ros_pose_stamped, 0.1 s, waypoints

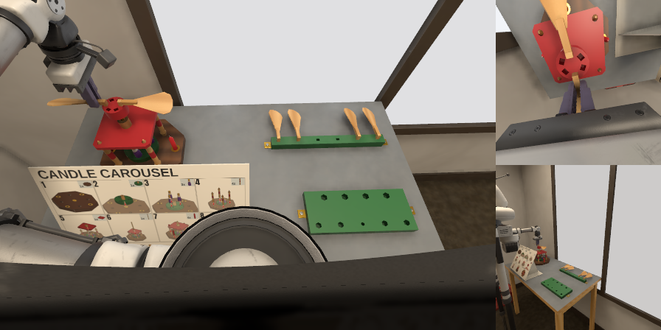R 670 353 241, -1 12 -99, -100 -1 1, 9. Base. Head -2 60. Camera 237 -2 658, 50 -2 -87, -3 -100 0
pose: {position: {x: 0.6704, y: 0.3535, z: 0.2410}, orientation: {x: -0.708, y: 0.704, z: 0.045, w: 0.040}}
gripper: {position: 0.0089}
base: {forward: 0.0000, left: 0.0000, turn_left: 0.000}
head: {pan: -0.033, tilt: 1.047}

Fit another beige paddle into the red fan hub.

pose: {position: {x: 0.6706, y: 0.3534, z: 0.2419}, orientation: {x: -0.708, y: 0.704, z: 0.045, w: 0.040}}
gripper: {position: 0.0199}
base: {forward: -0.0001, left: 0.0004, turn_left: 0.000}
head: {pan: -0.034, tilt: 1.040}
